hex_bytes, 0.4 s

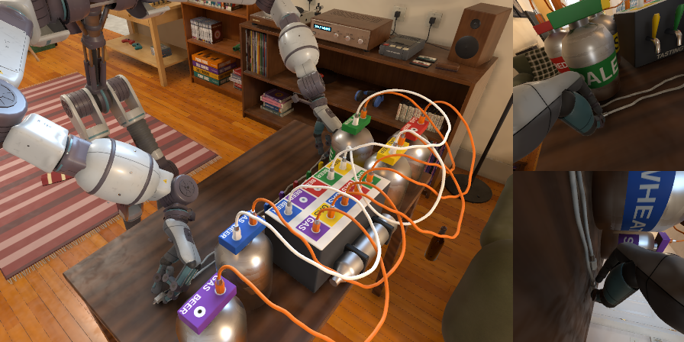R -236 757 476, -52 54 -66, 75 -7 -65, 7, tips 21 38 153, 24 77 155, 8 54 93. L 248 754 1050, -11 96 -24, -76 7 64, 0, tips 23 -46 150, 25 -69 152, 9 -54 91. Base. Camera 781, -1 63 78, 100 1 0

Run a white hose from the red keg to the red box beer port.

84E7F8835800800800ED28008008008008008008008008007EA81885A800800800EB27FD8048077FD7E8804800806800800800800
